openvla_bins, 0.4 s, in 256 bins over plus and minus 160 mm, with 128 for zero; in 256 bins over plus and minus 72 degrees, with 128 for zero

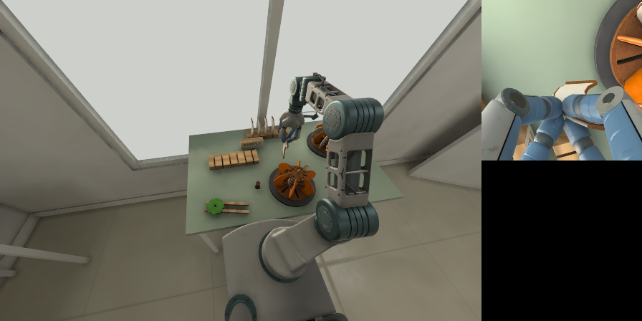R 230 -111 812, -1 66 75, -77 47 -43, 9, tips 0 -12 157, 14 0 157, 0 16 157, -10 0 157. Base. Camera 725, 0 -60 -80

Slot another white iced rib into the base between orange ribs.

131 168 110 128 115 112 0 128 127 128 128 128 128 128 128 128 127 128 128 128 128 128
